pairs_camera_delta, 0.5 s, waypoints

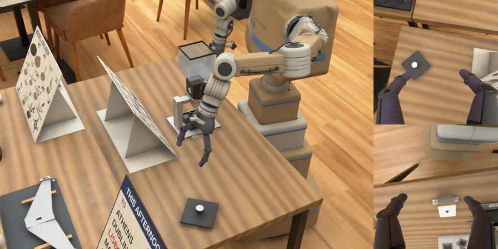R 115 -244 2044, -17 80 58, 25 60 -76, 120, tips 0 -69 146, 0 68 146. L 12 89 1453, -34 86 39, -61 -52 61, 98, tips 0 58 146, 0 -57 146. Base. Camera 1171, -1 -78 -63

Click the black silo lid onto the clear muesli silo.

R: position x=+0 y=+0 z=+0 grip=+1 thumb thumb_x=+0 thumb_y=+0 thumb_z=+0 index index_x=+0 index_y=+0 index_z=+0 | L: position x=+48 y=+128 z=-15 rotation rx=+0.6 ry=-4.7 rz=-7.7 grip=+1 thumb thumb_x=+0 thumb_y=+0 thumb_z=+0 index index_x=+0 index_y=+0 index_z=+0 | base forward=+0 left=+0 turn_left=+0.0
